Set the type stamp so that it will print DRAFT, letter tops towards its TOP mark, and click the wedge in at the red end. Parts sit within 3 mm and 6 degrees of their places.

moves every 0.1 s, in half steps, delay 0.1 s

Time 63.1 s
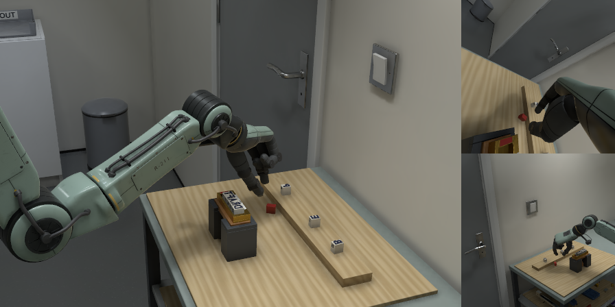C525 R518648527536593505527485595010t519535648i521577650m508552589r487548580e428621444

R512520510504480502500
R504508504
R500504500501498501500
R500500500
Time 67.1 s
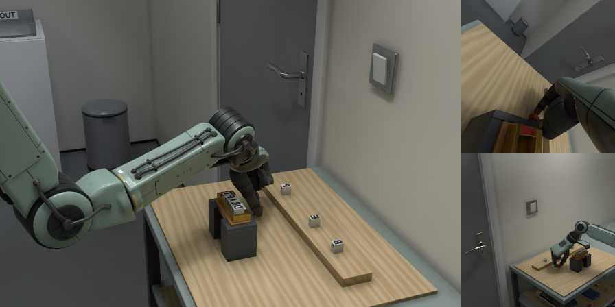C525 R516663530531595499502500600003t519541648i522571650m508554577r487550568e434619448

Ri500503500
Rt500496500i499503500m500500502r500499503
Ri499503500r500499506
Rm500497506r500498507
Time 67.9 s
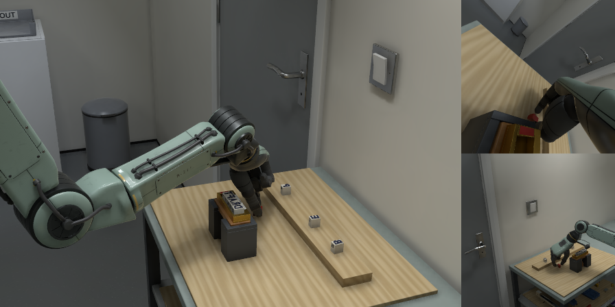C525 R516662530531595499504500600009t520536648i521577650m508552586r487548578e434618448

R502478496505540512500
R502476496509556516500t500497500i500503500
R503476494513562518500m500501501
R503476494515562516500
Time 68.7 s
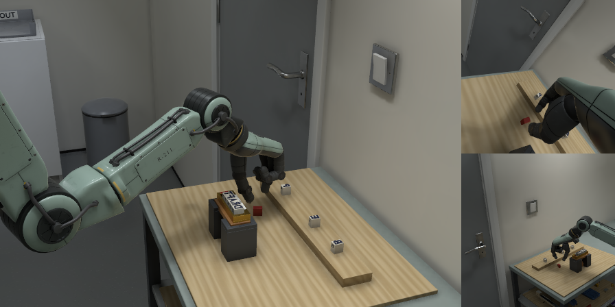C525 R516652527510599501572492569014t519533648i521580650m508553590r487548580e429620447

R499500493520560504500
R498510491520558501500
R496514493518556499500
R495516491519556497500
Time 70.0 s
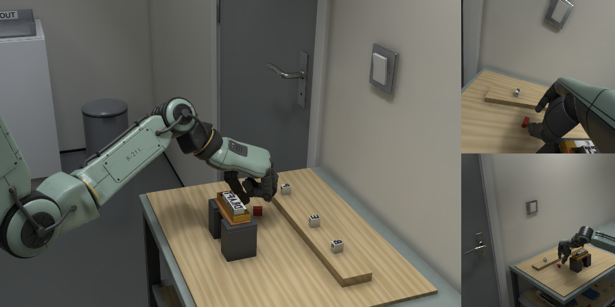C525 R515655525517597520598484494015t519533648i521580650m508553590r487548580e421622446

R509512513501498518500
R512522516500496521500
R508528512499496517500
R503530506501498510500t500501500
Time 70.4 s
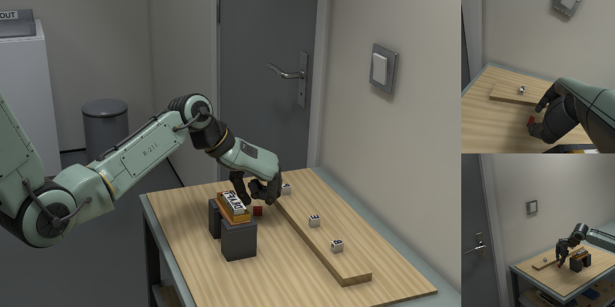C525 R516658528504598520600497495015t519533648i521580650m508553590r487548580e426620450

R500522503501500504500t500505500i500497500
R500512500
hold
Rt500503500i500497500
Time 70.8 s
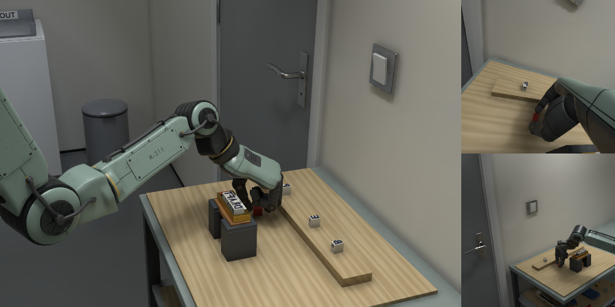C525 R516662528501598520600500496009t520537648i521577650m508553590r487548580e428619451

Rt500503500
Ri500497500
Rt500499500i500501500
Rt500503499i500497499m500500499r500500499
Rt501507498i501493498m500499496r500500497
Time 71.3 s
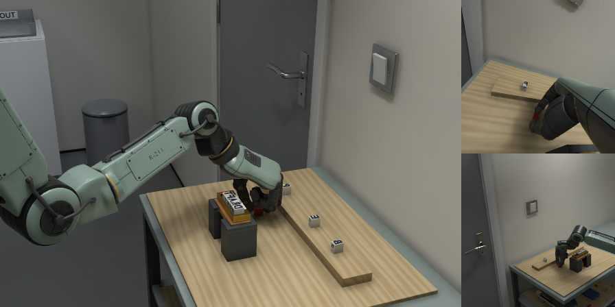C525 R516662528501598520600500496007t520539649i521576650m508553590r487548580e428619451

Rt501509498i502491498r500500496
Ri501492498m500500496r500500496
R500492500m500500496r500500497
R500480500t501509498i501492498m500500496r500500497
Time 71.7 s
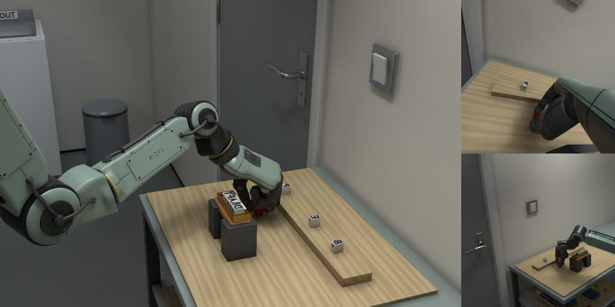C525 R516662528501598520600500496004t520540648i521574650m508552586r487548576e428619451

R500458500m500500496r500500497
R499436499m500500496r500501497
R496422496499498499500m500500496r500501497
R491420490499494496500
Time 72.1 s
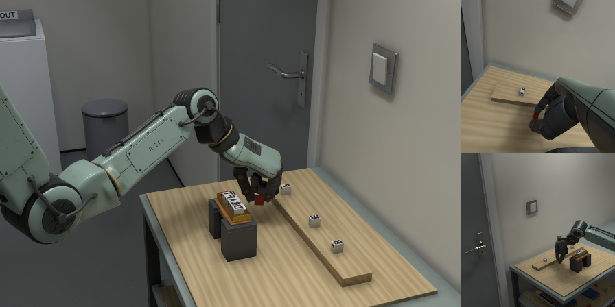C525 R516654528501598520600500495004t520540648i521575650m509553580r487548572e428619452

R472428472501484489500m500501497r500501497
R454440450501476480500
R443460438503472476500
R441480435504470475500m500501499r499502499
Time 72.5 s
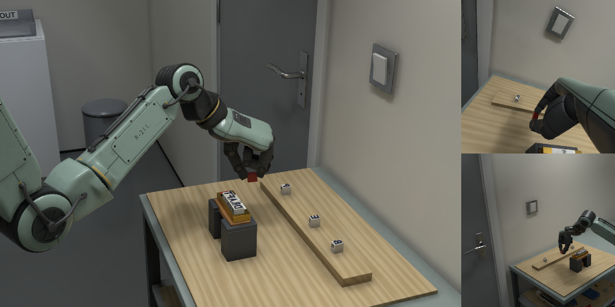C525 R511638522508597521599491506004t520541648i521575650m509553576r487550568e423622446

R446494438504470478500
R462500456504478483500
R477502475502488490500
R491502487502494496500
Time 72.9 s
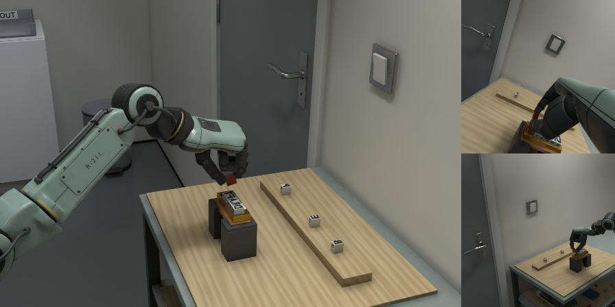C525 R500635510519595526593474525005t520541648i521575650m509554576r486552567e407625428

R499502496
hold
hold
hold
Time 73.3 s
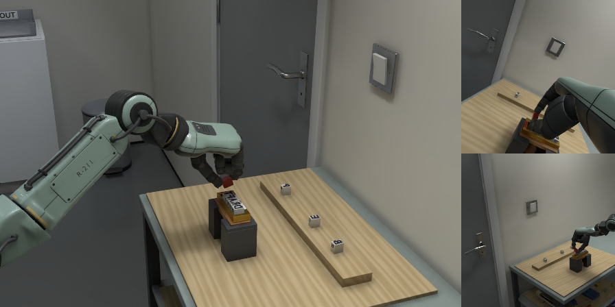C525 R499635509520594527592472528005t520541648i521575650m509554576r486552567e405625426

R499508501
R497514500499500501500
R499518499
R500516500
R500512500500500503500
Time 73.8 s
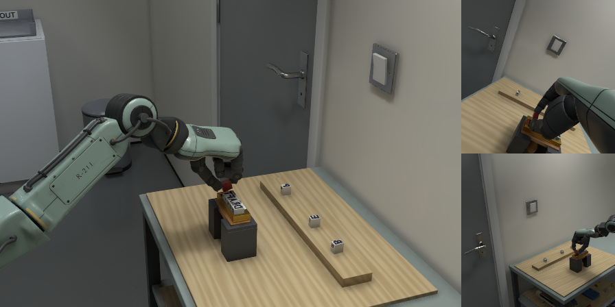C525 R498638509520594527592473528005t520541648i521575650m509554576r486552567e404625425

R499510499500500506500
R499506499498500507500
R499502499495500510500
R503502500495500518500
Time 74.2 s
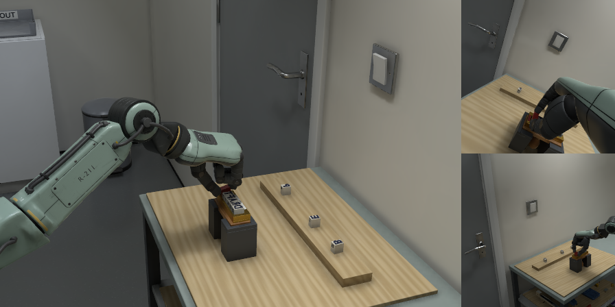C525 R498640509516595526593476528005t520541648i521575650m509554576r486552567e404625426

R508504503493500525500
R510506505493500522500
R508502503495500515500
R503500500497500508500
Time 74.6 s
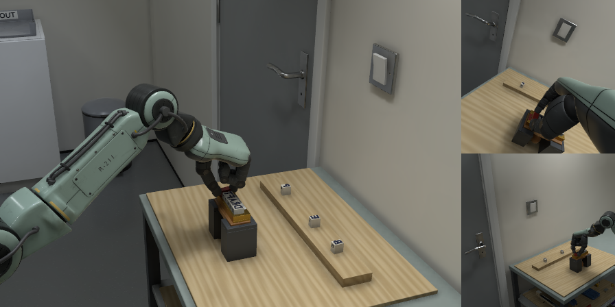C525 R499641509502597522595492529005t520541648i521575650m509554576r486552567e412625432

hold
hold
hold
Rt500504499i500495499
Rt499500500i500499500
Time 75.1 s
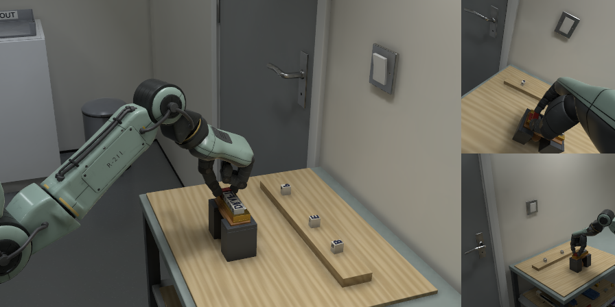C525 R499641509498598521596496529005t520541648i521575650m509554576r486552567e414625434

Rt500499500i500501500
hold
Rt500499500i500501500
Ri500501500
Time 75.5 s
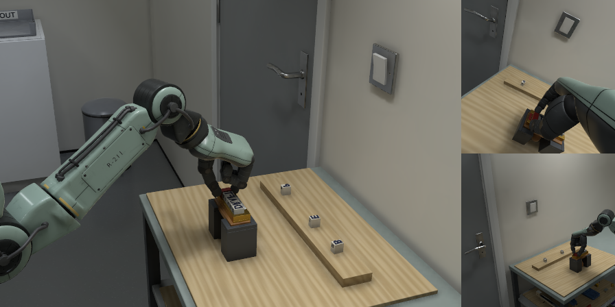C525 R499641509498598521596496529007t520539649i521576650m509554576r486552567e414625434

Rt501496500i500504500
hold
Rt500495500i499502500m500499505r500498504
Rm500499507r500499506
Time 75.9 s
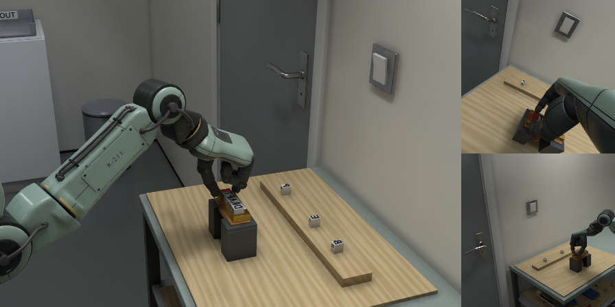C525 R499641509498598521596496529012t520536649i521580650m509554576r486552567e414625433

R500498500m499500507r501499506
R500494500m499501505r501499507
R500488500m499501504r500499506
R500482500r500499505
